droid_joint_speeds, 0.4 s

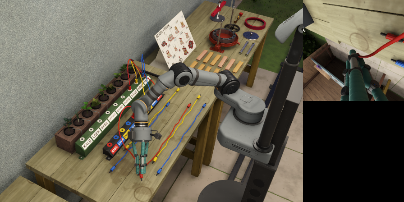R joints 16 -66 59 77 52 58 -58, 387 491 89, -38 64 -67, 52 -45 -73, 16. Torso joints 754. Base. Camera -121 1398 1417, 35 -67 -66, -87 -49 3

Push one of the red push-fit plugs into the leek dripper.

[-0.54, 0.57, -0.57, -0.24, -1.56, 0.18, 0.69, 0.95, 0.000, 0.000, 0.000, 0.000]
